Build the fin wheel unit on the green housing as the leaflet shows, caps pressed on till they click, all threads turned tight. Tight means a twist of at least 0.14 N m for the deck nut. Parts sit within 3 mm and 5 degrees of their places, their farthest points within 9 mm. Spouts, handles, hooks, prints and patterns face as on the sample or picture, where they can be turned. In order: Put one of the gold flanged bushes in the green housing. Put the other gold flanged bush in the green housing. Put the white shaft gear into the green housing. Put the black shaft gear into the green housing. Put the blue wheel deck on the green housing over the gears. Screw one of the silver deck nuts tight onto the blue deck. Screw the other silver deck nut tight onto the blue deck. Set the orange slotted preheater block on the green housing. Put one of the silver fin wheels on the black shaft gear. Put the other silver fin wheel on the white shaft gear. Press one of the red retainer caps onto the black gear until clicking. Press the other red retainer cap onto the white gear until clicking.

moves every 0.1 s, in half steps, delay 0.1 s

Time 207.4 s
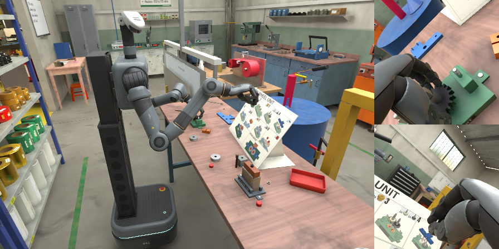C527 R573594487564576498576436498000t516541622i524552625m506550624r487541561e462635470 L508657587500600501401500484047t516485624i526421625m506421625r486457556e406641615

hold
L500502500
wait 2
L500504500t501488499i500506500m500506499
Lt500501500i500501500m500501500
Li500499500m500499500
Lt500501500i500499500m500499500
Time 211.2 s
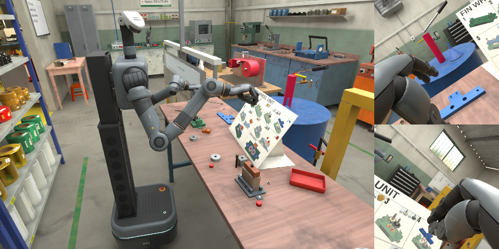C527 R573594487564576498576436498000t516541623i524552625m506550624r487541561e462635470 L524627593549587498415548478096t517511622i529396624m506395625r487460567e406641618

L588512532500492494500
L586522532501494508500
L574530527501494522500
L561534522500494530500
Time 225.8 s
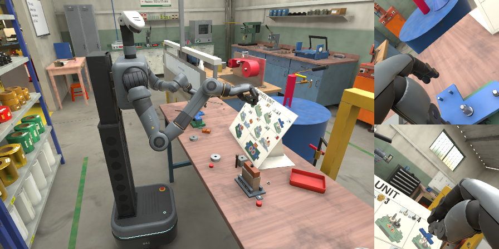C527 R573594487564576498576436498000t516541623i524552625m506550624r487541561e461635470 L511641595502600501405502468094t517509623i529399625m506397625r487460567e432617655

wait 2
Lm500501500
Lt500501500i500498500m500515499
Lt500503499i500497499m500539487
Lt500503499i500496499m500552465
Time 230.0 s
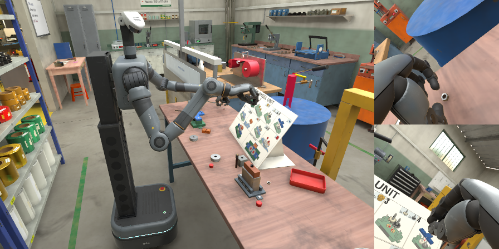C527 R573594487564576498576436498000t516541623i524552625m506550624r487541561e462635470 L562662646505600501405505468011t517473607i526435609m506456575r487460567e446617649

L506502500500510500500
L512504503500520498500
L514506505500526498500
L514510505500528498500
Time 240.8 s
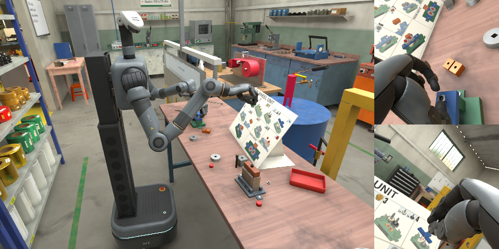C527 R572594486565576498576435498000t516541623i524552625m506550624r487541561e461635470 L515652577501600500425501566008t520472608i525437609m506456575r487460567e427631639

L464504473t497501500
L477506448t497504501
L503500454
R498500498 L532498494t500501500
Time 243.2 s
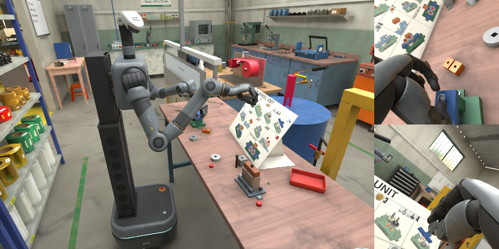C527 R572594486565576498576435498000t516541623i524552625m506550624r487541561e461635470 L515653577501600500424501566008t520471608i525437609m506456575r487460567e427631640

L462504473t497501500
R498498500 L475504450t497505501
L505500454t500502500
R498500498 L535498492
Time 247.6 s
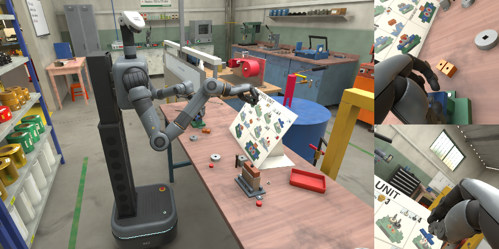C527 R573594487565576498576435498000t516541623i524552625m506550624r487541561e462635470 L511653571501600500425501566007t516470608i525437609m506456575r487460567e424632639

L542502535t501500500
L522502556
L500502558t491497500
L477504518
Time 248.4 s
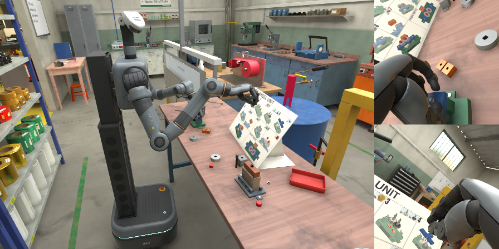C527 R573594487565576498576435498000t516541623i524552625m506550624r487541561e462635470 L511653571501600500425501566007t516470608i525437609m506456575r487460567e424632638

L542500533
L522502556
R504502504 L500502560t493498500
R507502509 L477502520t492497499
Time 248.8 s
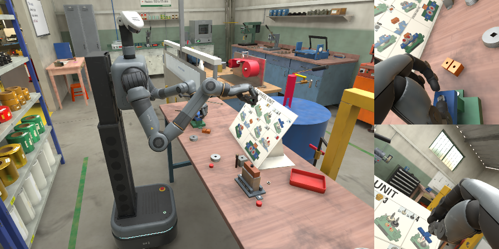C527 R572594486565576498576435498000t516541623i524552625m506550624r487541561e461635469 L515653577501600500424501566009t521472608i525437609m506456575r487460567e427632639

L462502473
L477502450t496503500
L505500454t499502500
R498500498 L533498492
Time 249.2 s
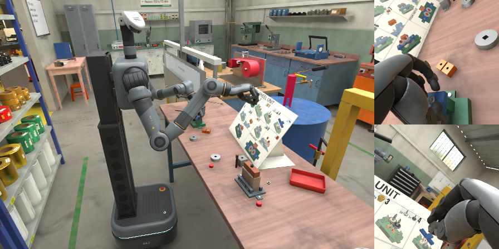C527 R573594487564576498576435498000t516541623i524552625m506550624r487541561e462635470 L511653571501600500425501566007t516470607i525437609m506456575r487460567e424632639

L542500533t501500500
L522500556
L500502560t491497500
R505502508 L477504518t492497499
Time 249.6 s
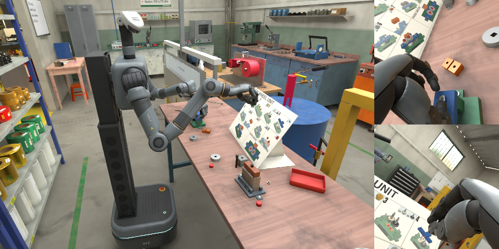C527 R572594486565576498576435498000t516541623i524552625m506550624r487541561e461635470 L515653577501600500424501566009t520472608i525437609m506456575r487460567e427631639

L464502473t497501500
L475504450t497504501
L505500454
R498498498 L533498492t500501500
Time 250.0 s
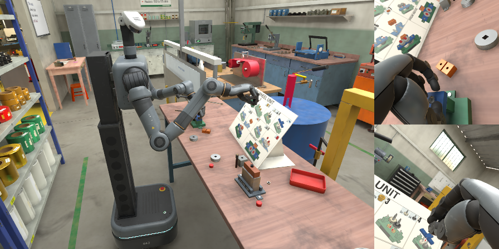C527 R573594487564576498576435498000t516541623i524552625m506550624r487541561e462635470 L511653571501600500425501566007t516470608i525437609m506456575r487460567e424632639

R504502500 L542500535t501500500
L522500556
L500502558t494499500
R505502510 L482502533t489501500e465498510
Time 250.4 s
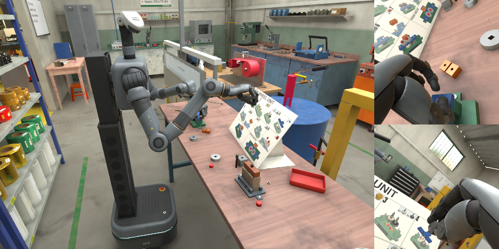C527 R572594485565576498576435498000t516541623i524552625m506550624r487541561e461635469 L514653574500600499425501566006t528469608i525437609m506456575r487460567e427631639

L467502486t493501500
L484502475
L509500485
R496498494 L516498495t501500500i500502499
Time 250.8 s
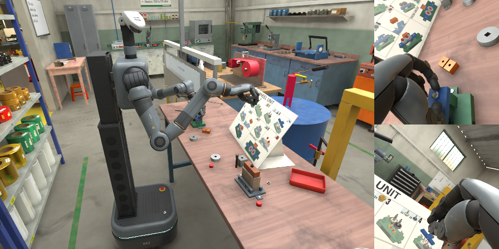C527 R573595487564576498576436498000t516541623i524552625m506550624r487541561e462635470 L512654575501600500424501566008t516471608i525436609m506456575r487460567e423632639

Lt501500500
L502502502
hold
hold
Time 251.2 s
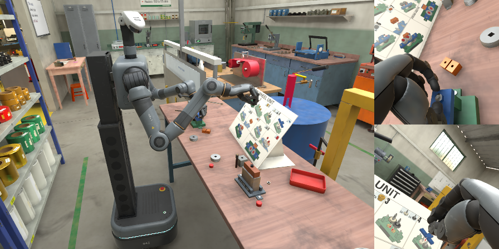C527 R573595487564576498576436498000t516541623i524552625m506550624r487541561e461635470 L514653575501600499425501566007t517471608i525437609m506456575r487460567e425632639

hold
L500500502500480500500
L498502502500462500500
L496500500500464500500
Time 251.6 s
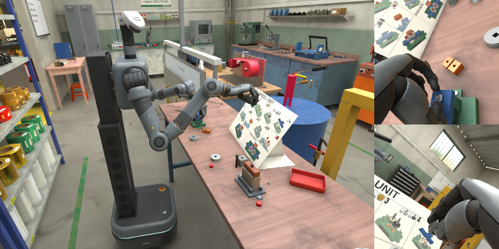C527 R573595487564576498576436498000t516541623i524552625m506550624r487541561e461635470 L514654575501600500419501558007t517471608i525437609m506456575r487460567e425632638

L498498500500474498500
L500500500500486500500
L502500500500494500500
hold
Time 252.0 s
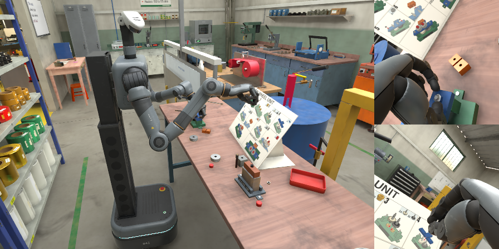C527 R573594487564576498576436498000t516541623i524552625m506550624r487541561e461635470 L513654575501600499410501544007t517471608i525437609m506456575r487460567e422635634

L500500500
Lt500498500i500502500
L498504500t500496500i500504500
L498508502t500496500i500504500
L500506502t500496500i500505500
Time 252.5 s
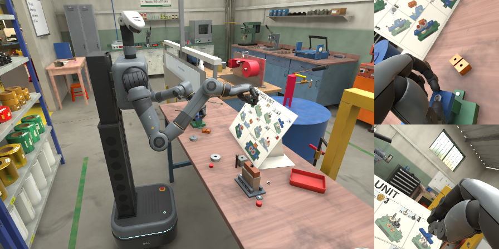C527 R573594487564576498576436498000t516541623i524552625m506550624r487541561e461635470 L513654574501600499410501544005t517469608i525439609m506456575r487460567e421635633

L500502500t500502500i500505500
Lt500502500i500500499
Lt501493496i499507495m500500498r500500498
Lt502483492i499514491m500500497r500500497
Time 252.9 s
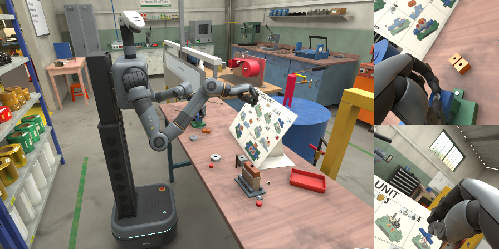C527 R573595487564576498576436498000t516541623i524552625m506550624r487541561e461635470 L513654575501600499410501544002t517468607i525443609m506456575r487460567e421635633

Lt504479488i499518487m500500497
L500498500t504480489m500500497r500500497
L500496500500502500500t504478488i499520486m500500497r500500497
L500496500500512500500m500500497r500500497
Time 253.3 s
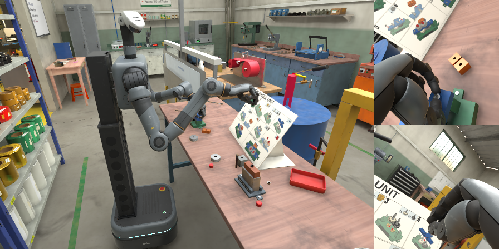C527 R573595487564576498576436498000t516541623i524552625m506550624r487541561e461635470 L513654575501600500410501544000t517466607i525443608m506456571r487460563e421635633

L500496500500520500500m500500497r500500497
L500498500500524500500m500500497r500500497
L500498498500526500500
L500498498500526500500i498521485m500500497r500499498
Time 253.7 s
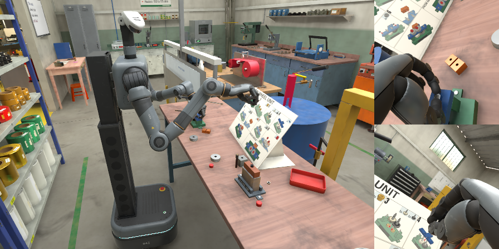C527 R573595487564576498576436498000t516541623i524552625m506550624r487541561e461635470 L513654575501600500416501554000t518465608i525443609m506456568r487460559e423634636

L500498498500526500500
L500498498500526500500
L500500498500526500500m500499498r500499499
L500498498500526500500
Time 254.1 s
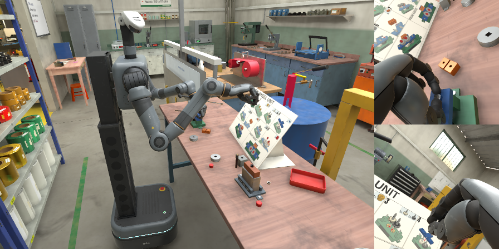C527 R573595487564576498576436498000t516541623i524552625m506550624r487541561e461635470 L514654574501600499428501569000t518466608i525443609m506456565r487459558e426631640

L500500498500526500500
R500500500 L500500498500528500500
L500500498500528500500
L500500498500526500500
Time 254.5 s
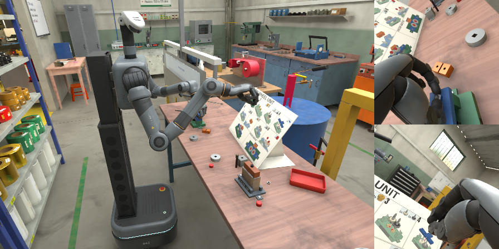C527 R573594487564576498576436498000t516541623i524552625m506550624r487541561e461635470 L514654574501600499442501582001t518466608i525443609m506455563r487458557e430628643

L498500498500526500500
L498500498502528500500
L500500498502526500500
L500500498500516500500
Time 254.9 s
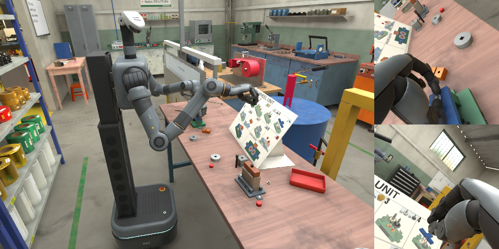C527 R573594487564576498576436498000t516541623i524552625m506550624r487541561e461635470 L514654574501600500459501591001t519467609i525443610m506455563r487458557e434625646

hold
hold
Lt501482490i499516489r500499500
L500498500t500493497i500506497r500499500
Lt500501500i500499500r500501500
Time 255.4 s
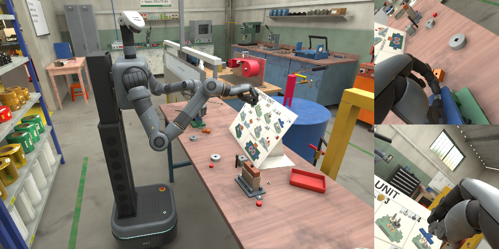C527 R573594487564576498576436498000t516541623i524552625m506550624r487541561e461635470 L514654574501600500465501594002t519467609i525443610m506455563r486458557e436624646

Lt500502500r500501500
Lt500502500i500497500
Lt500503500i500497500
L500500500t500505500i501494500m500500502r500500502
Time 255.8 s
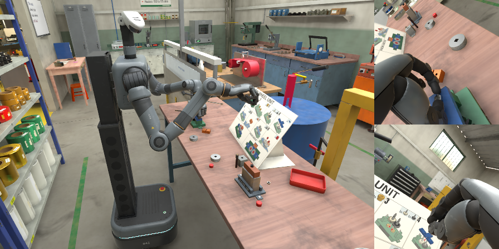C527 R573594487564576498576436498000t516541623i524552625m506550624r487541561e461635470 L514653574501600499466501594004t519469609i525442610m506455563r487458557e436624646

R500500502 Lt499502499m500501506r500501505
Li500498499m500500506r500501505
Lm500500506r500501506
L500500502500494500500t499499500m500500505r500501505
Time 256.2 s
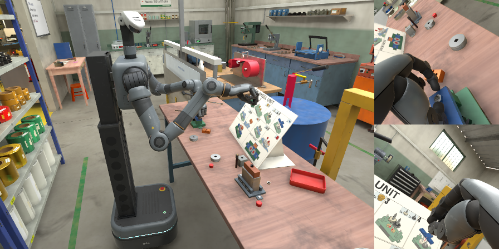C527 R573595487564576498576436498000t516541623i524552625m506550624r487541561e461635470 L514653574501600500466501594009t519471608i525436609m506456568r487459561e436624646

L500500502500464500500m500501505e471520488
L498500502500432500500r500500502
L496500502500418500500
L498498502500416498500e447540448
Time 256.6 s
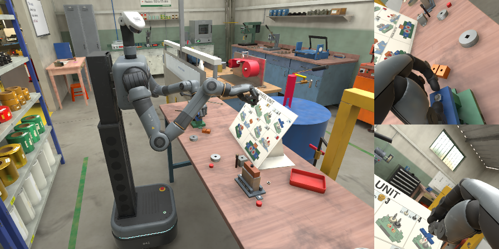C527 R573595487564577498576436498000t516541623i524552625m506550624r487541561e462635470 L514654574500600500443501582008t518471608i525437609m506456574r487460566e430628644

R500500498 L500498502500414498500
L498500502500414500500
L498500500500412500500
L498500502500414498500
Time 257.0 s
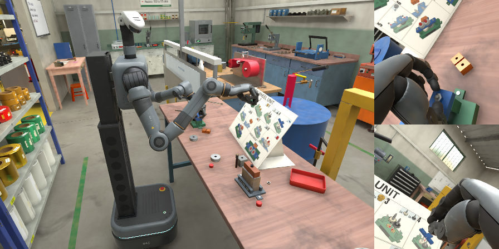C527 R573594487564576498576436498000t516541623i524552625m506550624r487541561e461635470 L513654575500600499405501533007t518471608i525437609m506456575r487460566e421636631

L496500500500430498500
L496500500502450500500
L500500500502472500500
L500500500
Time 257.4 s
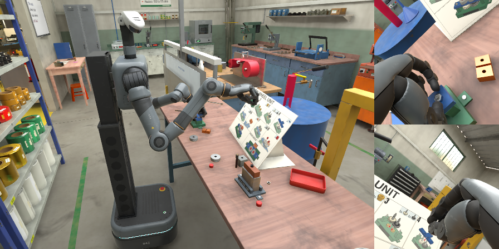C527 R573594487564576498576436498000t516541623i524552625m506550624r487541561e461635470 L512654575501600499402501481007t518471608i525437609m506456575r487460566e419641617

hold
hold
L500504500t500498500i500503500
L500508500t500496500i500505500
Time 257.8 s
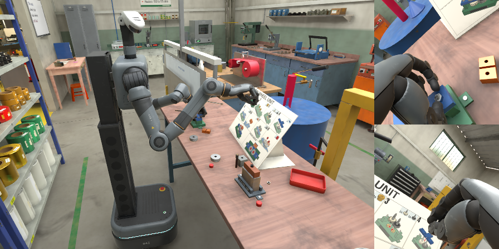C527 R573594487564576498576436498000t516541623i524552625m506550624r487541561e461635470 L512654575501600500403501477007t518471608i525437609m506456575r487460566e419641616

hold
L500502502t500497500i500505500
Lt500498500i500505500
Lt500502500i500501500
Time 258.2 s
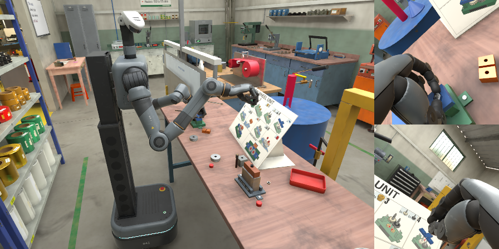C527 R573594487564576498576436498000t516541623i524552625m506550624r487541561e461635470 L513654575501600500403501477001t518467608i525442610m506456575r487460566e419641616

Lt501494496i500507495m500500499r500500499
Lt502485491i499514489m500500497r500500497
L500500500t503479488i499519486
L500496500500502500500m500500497r500500497
L500496500500510500500t503478489i498521486m500500497r500500497
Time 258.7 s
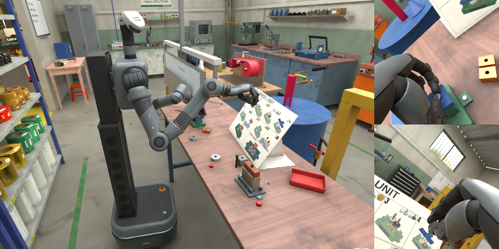C527 R573595487564576498576436498000t516541623i524552625m506550624r487541561e461635470 L513655575501600500403501477000t518466607i525443608m506456572r487460564e419641616

L500496500500520500500t503479488i498521485m500500497r500500497
L500498500500526500500m500500497r500500497
L500498500500526500500
L500498500500526500500m500500497r500499497
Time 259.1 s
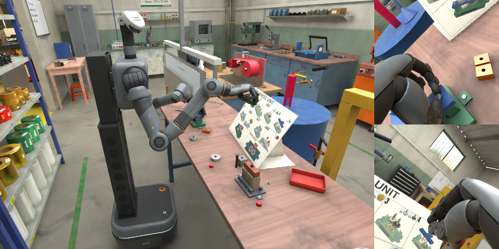C527 R573595487564576498576436498000t516541623i524552625m506550624r487541561e461635470 L513654575501600500401501490000t518466608i525443610m506456568r487460560e419641619

L500498498500526500500
L500500498500528500500i498521483m500500497
L500500498500528500500m500499498r500499499
L500500500500526500500
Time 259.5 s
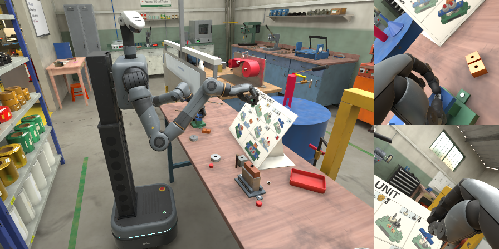C527 R573594487564576498576436498000t516541623i524552625m506550624r487541561e461635470 L513654575501600500400501508000t519466608i525443610m506456565r487459558e419639624

L500500500500526500500
L500500498500526500500
L500500498500528500500
L500500498500528500500
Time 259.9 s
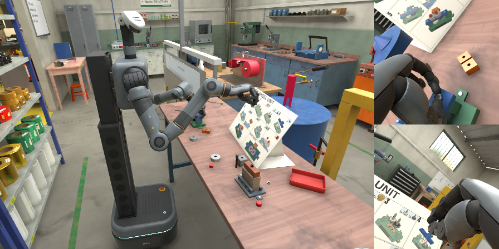C527 R573595487564576498576436498000t516541623i524552625m506550624r487541561e461635470 L513654575501600500404501527001t519467608i525443610m506455564r487458557e420637629

L500500498500526500500
L500500500500526500500
L500500500498524500500
L500500500498516500500
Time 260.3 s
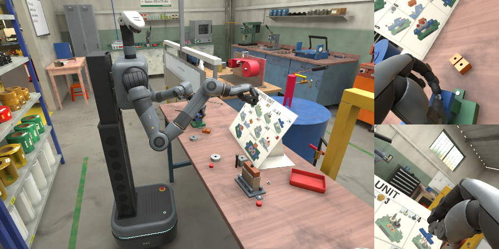C527 R573595487564576498576436498000t516541623i524552625m506550624r487541561e461635470 L514654575501600500411501545001t519467608i525443610m506455564r487458557e422635634

L498500500500506500500
hold
hold
Lt501488494i499512492
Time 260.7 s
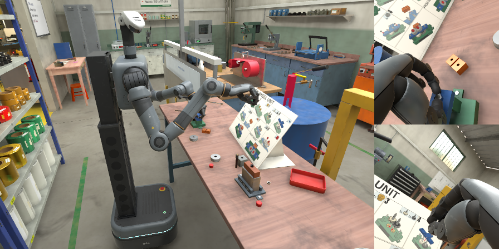C527 R573595487564576498576436498000t516541623i524552625m506550624r487541561e461635470 L514654575501600500414501551001t518467608i525443610m506455564r487458557e423634636

L498498500t500499500i500501500
Lt500501500i500499500
Lt500502500i500498500
Lt500503500i500497500
Lt500504500i500497500
Li501495500m500501504r500501504
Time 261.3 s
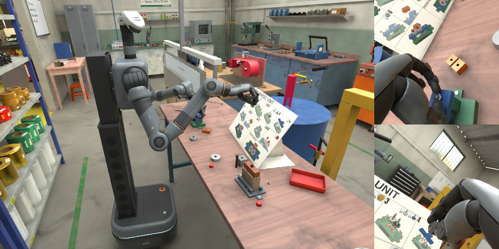C527 R573594487564576498576436498000t516541623i524552625m506550624r487541561e461635470 L513654575501600500414501551005t518469608i525440610m506455564r487458557e422634636

Lt499501500i500497499m500500506r500502506
Lm500500506r500502506
Lm500500506r500501505
Lt500502500i500498500m500501505r500500504
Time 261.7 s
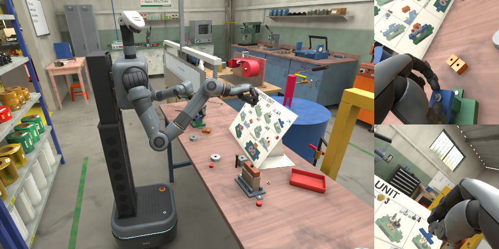C527 R573594487564576498576436498000t516541623i524552625m506550624r487541561e461635470 L513654575501600500414501551008t517471608i525437609m506456570r487460563e422634636

Li500497500
Li500498500m500500502
hold
L500496500
L500482500
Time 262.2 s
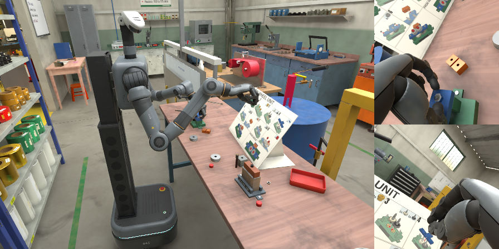C527 R573595487564576498576436498000t516541623i524552625m506550624r487541561e461635470 L513654575501600500414501551011t518473608i526434609m506456575r487460566e422634636

L500468500
L500462500
L500464500
L500478500
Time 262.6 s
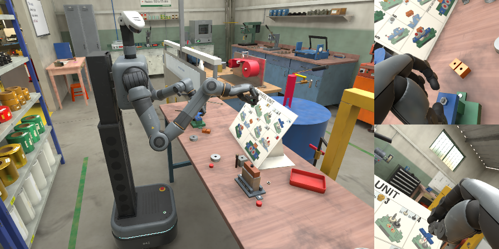C527 R573594487564576498576436498000t516541623i524552625m506550624r487541561e461635470 L513648575501600500414501551011t518473608i526434609m506456575r487460566e425634636

hold
L500498500
hold
L502496498
L504484496
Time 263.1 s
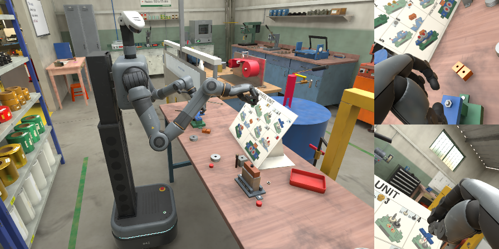C527 R573594487564576498576436498000t516541623i524552625m506550624r487541561e461635470 L513645575501600500414501551011t518473608i526434609m506456575r487460566e426633636

L508464495
L517438489
L523418488498500498500
L529406488496500494500
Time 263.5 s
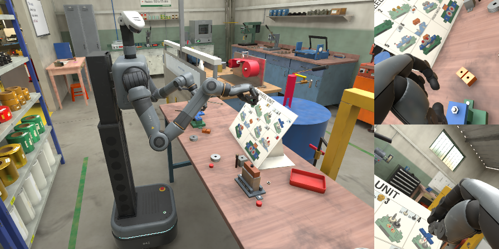C527 R573594487564576498576436498000t516541623i524552625m506550624r487541561e461635470 L515637573501600499414501551011t518473608i526434609m506456575r487460566e433633635

L533402492497498492500
L536404498495496490500
L542406505493496487500
L545408513491496485500
